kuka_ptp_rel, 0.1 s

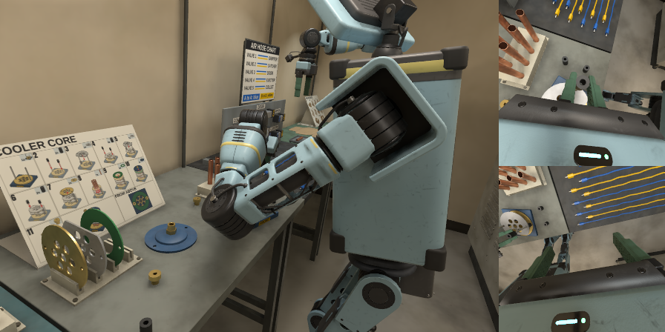R joints 4 128 21 114 129 -86 31, 339 -369 405, 0 0 -100, 0 -100 0, 110. L joints 54 18 -53 121 61 -82 -7, 345 -57 188, 6 -66 -75, -100 -9 0, 20. Torso joints 507. Base. Camera -27 836 493, 41 -85 -32, -89 -46 9

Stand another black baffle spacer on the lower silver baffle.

L: PTP_REL {A1 -0.17, A2 0.06, A3 -0.11, A4 -0.10, A5 -0.15, A6 0.20, A7 -0.17}
L: GRIP(11.3)
